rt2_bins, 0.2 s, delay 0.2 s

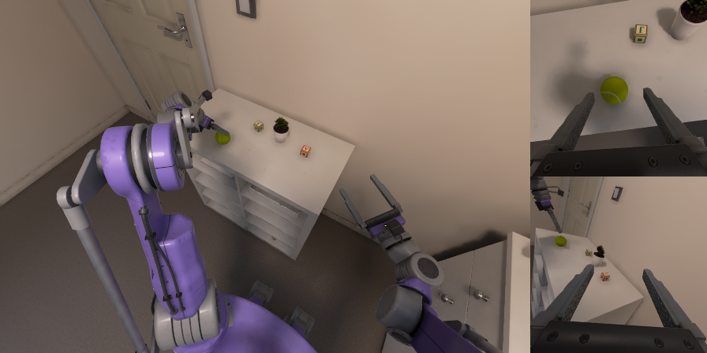R 417 -22 998, 65 76 -7, 74 -60 31, 80. L 462 535 884, 53 -3 -85, -5 -100 0, 80. Camera 17 36 1540, 45 28 -85, 53 -85 0

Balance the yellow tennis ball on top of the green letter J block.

0 128 128 128 128 128 128 0 129 129 123 128 128 128 1
